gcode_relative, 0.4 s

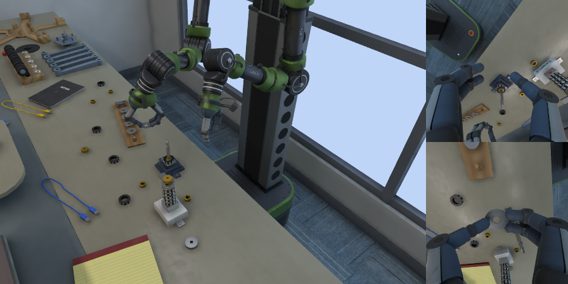R 522 29 133, 0 0 -100, -96 28 0, 23, tips 0 -20 129, 12 21 130, -12 21 130. L 392 239 175, 0 -1 -100, 82 57 -1, 45, tips 0 32 145, 12 -31 147, -12 -30 146. Base. Camera 908 947 848, -46 -62 -63, -81 59 1

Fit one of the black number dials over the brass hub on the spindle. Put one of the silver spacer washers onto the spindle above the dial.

T1 G91 G1 X-11.1 Y73.3 Z3.1 A-0.3 B-0.2 C7.0 S20.2
T2 G91 G1 X-43.5 Y38.3 Z-0.8 A-0.1 B0.0 C13.9 S45.5
